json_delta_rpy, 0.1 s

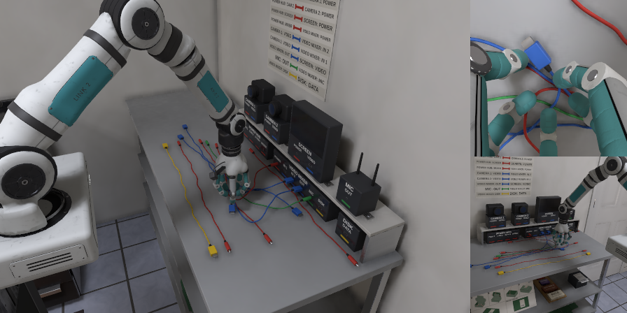R 568 187 63, 0 -1 -100, 32 95 -1, 51, tips 0 -44 147, 20 -6 147, 17 23 147, -17 23 147, -20 -6 147. Base. Camera 231 -630 755, 33 78 -53, 92 -39 0

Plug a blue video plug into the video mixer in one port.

{"arm": {"position": {"x": -0.3, "y": -1.0, "z": -7.1}, "grip": 0.32}}
